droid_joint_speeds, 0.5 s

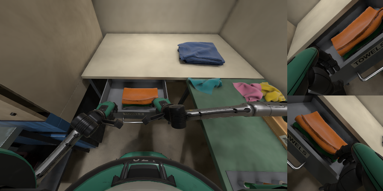R joints 73 51 -106 136 14 -73 88, 357 -71 855, 7 1 -100, 97 23 7, 60, tips 15 9 125, 21 84 126, 4 84 125, -12 85 122, -27 87 109. L joints -20 36 -17 141 -1 -67 36, 346 163 846, 12 -1 -99, -99 9 -12, 21, tips 15 -27 125, 21 -63 125, 4 -63 125, -12 -63 122, -28 -73 110. Torso joints 288. Base. Head 0 49. Camera 112 0 1334, 60 0 -80, 0 -100 0

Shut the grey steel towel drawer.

[0.00, 0.00, 0.00, 0.00, 0.00, 0.00, 0.00, 0.38, 0.000, 0.000, 0.000, 0.000, 0.000, 0.000, 0.000, 0.000, 0.000, 0.000, 0.000, 0.000, 0.000, 0.000, 0.000, -0.33, -0.10, 0.02, -0.12, -0.50, 0.48, 0.23, 0.97, 0.000, -0.015, 0.000, 0.000, 0.015, 0.000, 0.000, 0.016, 0.000, 0.000, 0.016, 0.000, 0.000, 0.018, 0.000, 0.000, 0.000, 0.000, 0.000, 0.00, 0.00]
